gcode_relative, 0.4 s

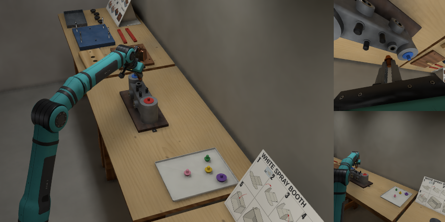R 815 526 1024, 45 32 -83, -58 81 -1, 11. Camera 108 -1276 2167, 35 73 -58, 90 -44 0

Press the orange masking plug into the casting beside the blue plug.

G91 G1 X-0.6 Y5.8 Z-17.3 A0.0 B0.0 C0.0 S0.0
